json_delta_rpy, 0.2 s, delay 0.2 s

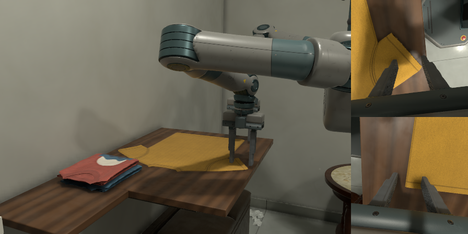R 448 -165 24, 2 0 -100, 100 1 2, 55. L 372 126 24, 2 0 -100, -100 0 -2, 55. Base. Camera 100 1191 403, 43 -88 -21, -90 -44 -1

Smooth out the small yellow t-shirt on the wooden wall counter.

{"right": {"position": {"x": 0.2, "y": 0.1, "z": -1.9}}, "left": {"position": {"x": 0.0, "y": 0.1, "z": -1.8}}}
